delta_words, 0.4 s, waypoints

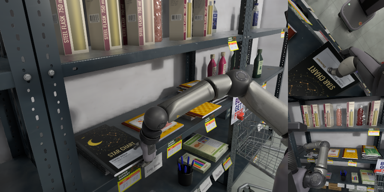R -42 425 616, -61 51 61, 36 86 -36, 26, tips 12 20 104, 17 59 105, 3 58 105, -11 60 102. Base. Camera 459, -2 32 95, 100 5 0

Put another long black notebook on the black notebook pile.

R right 19 down 1 near 18 tipnear 1 tipright 1 open 1t500500500i500500500m500501500r500500500 B500500500
